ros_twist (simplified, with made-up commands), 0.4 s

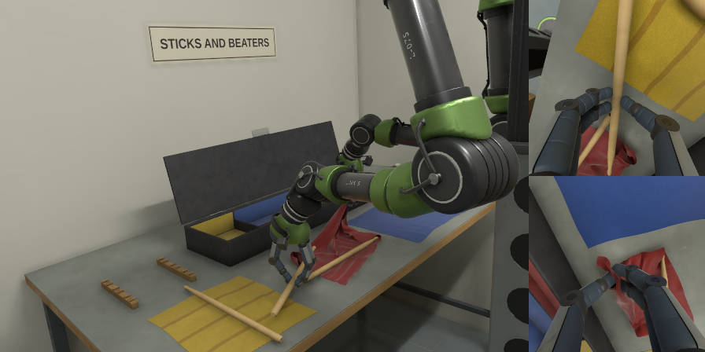R 442 -187 897, 0 0 -100, -98 17 0, 0, tips 0 -7 145, 12 3 147, -12 2 146. L 324 203 844, 0 -1 -100, 90 43 0, 8, tips 0 12 145, 12 -13 147, -12 -13 147. Base. Camera -289 822 1295, 72 -65 -24, -68 -73 -8

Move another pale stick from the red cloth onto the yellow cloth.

right_twist: {linear: {x: 0.000, y: 0.000, z: 0.000}, angular: {x: 0.00, y: 0.00, z: 0.00}}
right_gripper: {position: 0.000}
right_thumb: {thumb_x: 0.000, thumb_y: 0.000, thumb_z: 0.000}
right_index: {index_x: 0.000, index_y: 0.000, index_z: 0.000}
right_middle: {middle_x: 0.000, middle_y: 0.000, middle_z: 0.000}
left_twist: {linear: {x: 0.022, y: 0.067, z: 0.000}, angular: {x: 0.01, y: 0.01, z: 0.63}}
left_gripper: {position: 0.000}
left_thumb: {thumb_x: 0.000, thumb_y: 0.000, thumb_z: 0.000}
left_index: {index_x: 0.000, index_y: 0.000, index_z: 0.000}
left_middle: {middle_x: 0.000, middle_y: 0.000, middle_z: 0.000}
cmd_vel: {linear: {x: 0.000, y: 0.000}, angular: {z: 0.000}}
